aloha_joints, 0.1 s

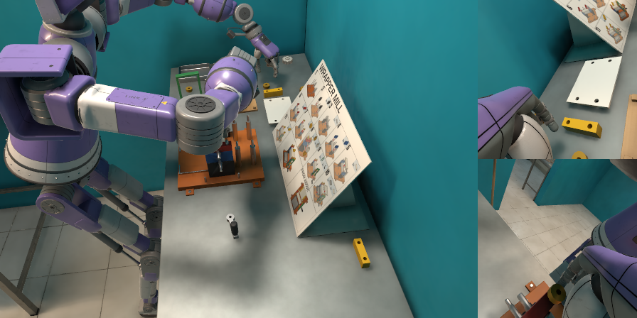R joints 104 23 -96 98 113 -103 -123, 353 -68 158, -1 0 -100, -94 -35 1, 39, tips 15 9 124, 15 84 125, 7 43 74, -10 40 66. L joints 98 59 -103 67 126 -37 -54, 564 362 72, 0 0 -100, -76 65 0, 36, tips 15 -12 125, 15 -82 126, 6 -43 74, -10 -40 66. Torso joints 468. Base. Camera 408 -871 878, 1 70 -71, 99 -9 -7
[1.718, 1.033, -1.802, 1.164, 2.204, -0.644, -0.950, 0.37, 0.015, -0.012, 0.125, 0.015, -0.082, 0.126, 0.006, -0.043, 0.074, -0.010, -0.040, 0.066, 1.820, 0.399, -1.674, 1.704, 1.976, -1.806, -2.153, 0.41, 0.015, 0.009, 0.124, 0.015, 0.084, 0.125, 0.007, 0.043, 0.074, -0.010, 0.040, 0.066, 0.468, 0.000, 0.000, 0.000]

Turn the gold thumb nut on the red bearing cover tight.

[1.723, 1.034, -1.803, 1.168, 2.201, -0.645, -0.946, 0.37, 0.015, -0.012, 0.125, 0.015, -0.082, 0.126, 0.006, -0.044, 0.074, -0.010, -0.041, 0.065, 1.842, 0.333, -1.690, 1.611, 1.988, -1.809, -2.188, 0.41, 0.015, 0.010, 0.124, 0.015, 0.085, 0.125, 0.007, 0.043, 0.074, -0.010, 0.040, 0.066, 0.467, 0.000, 0.000, 0.000]
